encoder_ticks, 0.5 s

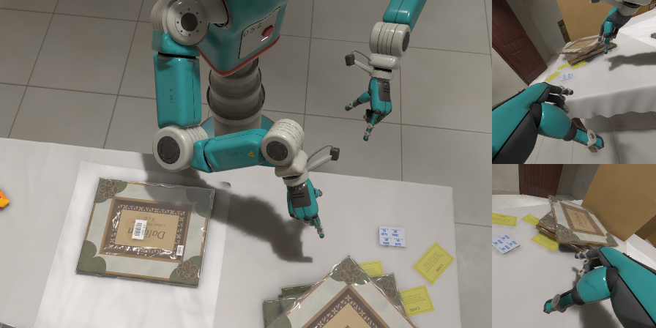R joints 49 35 -33 112 20 -91 85, 443 -141 73, 31 34 -89, 77 -63 3, 47, tips 10 -8 81, 10 69 82, 4 29 49, -7 26 44, -14 26 40. L joints 76 59 -80 126 54 -38 68, 349 43 68, -6 -55 -83, -94 30 -13, 46, tips 10 7 81, 10 -69 82, 4 -29 50, -7 -26 44, -14 -25 40. Torso joints 237. Camera 548 -388 849, -31 24 -92, 62 79 0
2607,2445,1670,3322,2279,1014,3014,47,10,-8,81,10,69,82,4,29,49,-7,26,44,-14,26,40,2908,2723,1139,3482,2663,1617,2818,46,10,7,81,10,-69,82,4,-29,50,-7,-26,44,-14,-25,40,237

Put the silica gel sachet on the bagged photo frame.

2794,2157,1539,2839,2146,1182,3086,47,11,-7,82,10,70,82,5,29,49,-6,26,44,-14,26,40,2927,2911,1111,3443,2887,1728,2532,46,10,8,82,10,-70,82,4,-28,50,-7,-26,44,-14,-25,40,237
